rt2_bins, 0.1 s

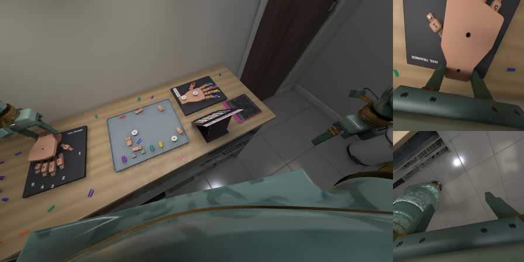R 236 -523 132, 0 0 -100, 0 -100 0, 110. L 524 559 61, 0 1 -100, -17 99 1, 53. Base. Camera 134 -14 548, 48 -10 -87, -21 -98 0

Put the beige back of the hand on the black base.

0 128 128 128 128 128 128 0 128 127 126 128 128 128 155 128 128 128
